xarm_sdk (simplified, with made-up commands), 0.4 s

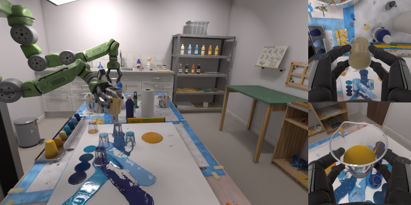R 625 -217 317, 67 -51 -53, -59 -81 3, 58, tips 18 -38 147, 18 36 146, -18 37 146, -18 -38 146. L 584 300 316, 0 0 -100, 100 0 0, 35, tips 18 25 146, 18 -25 146, -18 -23 146, -18 23 147. Base. Camera 695 -978 559, 15 94 -31, 99 -14 3
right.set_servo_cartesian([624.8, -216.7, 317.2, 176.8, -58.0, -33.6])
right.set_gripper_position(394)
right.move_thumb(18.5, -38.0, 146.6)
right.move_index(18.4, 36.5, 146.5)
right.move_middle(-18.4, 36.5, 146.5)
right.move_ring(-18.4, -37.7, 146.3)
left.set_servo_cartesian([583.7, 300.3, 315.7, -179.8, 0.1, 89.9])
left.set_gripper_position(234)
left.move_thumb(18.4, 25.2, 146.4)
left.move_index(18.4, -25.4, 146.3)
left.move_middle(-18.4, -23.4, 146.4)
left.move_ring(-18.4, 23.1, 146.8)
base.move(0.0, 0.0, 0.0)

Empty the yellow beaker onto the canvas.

right.set_servo_cartesian([659.1, -133.2, 278.2, 171.7, -53.4, -22.7])
right.set_gripper_position(294)
right.move_thumb(18.5, -29.2, 145.6)
right.move_index(18.4, 23.0, 144.6)
right.move_middle(-18.4, 22.8, 144.4)
right.move_ring(-18.4, -24.0, 144.4)
left.set_servo_cartesian([583.7, 300.9, 315.5, -179.8, 0.2, 89.9])
left.set_gripper_position(130)
left.move_thumb(18.6, 17.9, 144.4)
left.move_index(18.4, -16.3, 144.2)
left.move_middle(-17.4, -14.5, 143.5)
left.move_ring(-17.4, 16.1, 145.4)
base.move(0.1, 0.0, 0.0)
